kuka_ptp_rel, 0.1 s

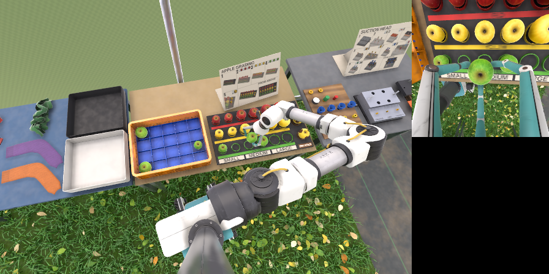R joints 60 94 -96 109 -97 50 -32, 312 -445 142, 7 8 -99, -67 -74 -11, 57, tips 0 -34 198, 30 18 198, -30 19 199. Torso joints 494. Base. Camera 24 -34 1253, 33 -13 -93, -39 -92 -1

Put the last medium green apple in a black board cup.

PTP_REL {A1 -1.27, A2 -1.45, A3 -0.79, A4 -1.64, A5 -0.41, A6 -2.08, A7 0.14}
GRIP(42.0)
